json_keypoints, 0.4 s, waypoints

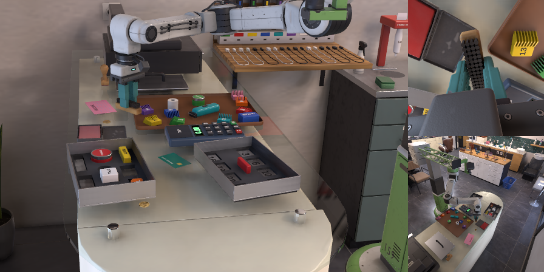R 861 -159 1095, 0 0 -100, -77 -64 1, 23. Base. Camera 951 1457 1660, -18 -90 -38, -98 19 3
{"arm": {"points": [861.3, -158.5, 1215.0, 877.4, -145.1, 1094.9, 844.2, -172.8, 1095.1]}, "base": [0.0, 0.0, 0.000]}

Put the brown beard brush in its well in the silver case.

{"arm": {"points": [944.2, -12.6, 1215.0, 963.2, -5.2, 1095.1, 926.4, -19.2, 1094.8]}}
